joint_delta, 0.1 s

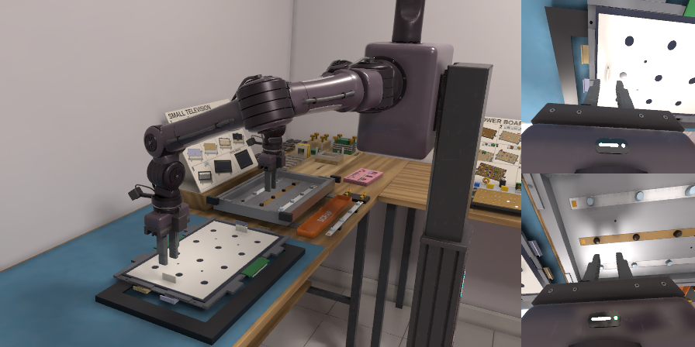R joints 82 31 -103 90 -73 -7 149, 482 -127 66, 0 1 -100, 0 -100 -1, 29. L joints 85 71 -108 83 -67 1 103, 451 468 65, 0 -1 -100, 0 -100 1, 29. Torso joints 805. Base. Camera -223 1308 604, 44 -85 -29, -88 -47 3

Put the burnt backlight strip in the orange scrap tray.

R502571497504507506434500 B500500500
